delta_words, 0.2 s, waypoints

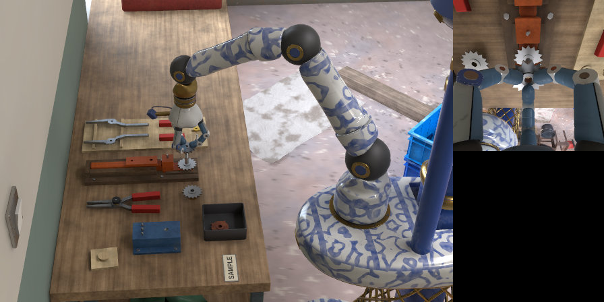R -97 1285 1627, 0 100 -1, 44 1 90, 16, tips 0 -17 132, 14 7 133, -13 7 133. Base. Camera 1375, 1 62 78, 100 -1 0

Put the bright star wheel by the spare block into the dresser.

R right 0 tipaway 0 close 15t500505497i493494495m508495494 B500500500
